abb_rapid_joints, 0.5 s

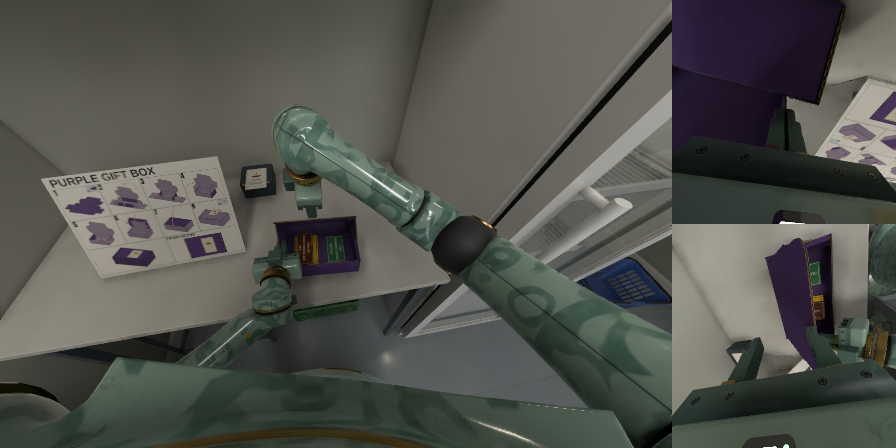R joints 63 -9 -60 84 86 -136 20, 464 96 1122, 33 7 -94, -93 -17 -33, 60. L joints -4 21 -38 111 -34 -67 94, 439 191 959, 92 20 -33, -22 98 -3, 2. Torso joints 462. Base. Head 5 52. Camera 106 7 1493, 62 6 -78, 9 -100 0
T_ROB_R: MoveAbsJ [62.9,-8.6,-60.0,84.3,86.1,-136.2,19.8], vmax, fine, tool0;
T_ROB_R: g_MoveTo 60.4;
T_ROB_L: MoveAbsJ [-3.8,21.0,-37.8,110.6,-34.5,-66.6,93.5], vmax, fine, tool0;
T_ROB_L: g_MoveTo 2.2;
Set_torso [462.3];
Set_base [0.0,0.0,0.0];
Set_head [5.1,51.6];

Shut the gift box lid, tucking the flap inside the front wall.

T_ROB_R: MoveAbsJ [58.7,-9.1,-60.9,78.1,84.8,-131.2,14.2], vmax, fine, tool0;
T_ROB_R: g_MoveTo 70.4;
T_ROB_L: MoveAbsJ [-3.9,21.0,-37.8,110.5,-34.9,-66.5,93.9], vmax, fine, tool0;
T_ROB_L: g_MoveTo 3.1;
Set_base [0.1,0.1,0.0];
Set_head [5.2,51.6];
